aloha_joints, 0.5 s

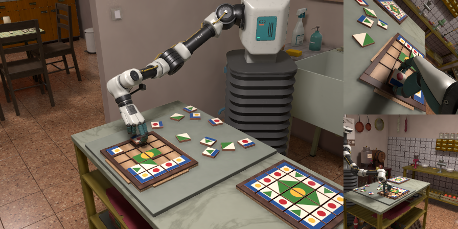R joints 33 49 57 74 -81 -65, 478 -548 56, 0 1 -100, 77 64 0, 46, tips 15 16 124, 24 77 126, 7 77 125, -10 42 56, -22 42 51. Torso joints 369. Base. Camera 1665 -304 751, -89 -8 -45, -7 100 -3
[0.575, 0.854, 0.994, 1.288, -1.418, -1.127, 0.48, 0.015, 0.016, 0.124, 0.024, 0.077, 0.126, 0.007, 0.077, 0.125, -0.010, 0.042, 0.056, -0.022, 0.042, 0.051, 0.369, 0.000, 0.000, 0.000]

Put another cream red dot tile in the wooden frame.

[0.582, 0.850, 0.982, 1.279, -1.422, -1.146, 0.33, 0.016, 0.028, 0.123, 0.024, 0.070, 0.125, 0.006, 0.071, 0.124, -0.010, 0.042, 0.056, -0.021, 0.041, 0.052, 0.369, 0.000, 0.000, 0.000]
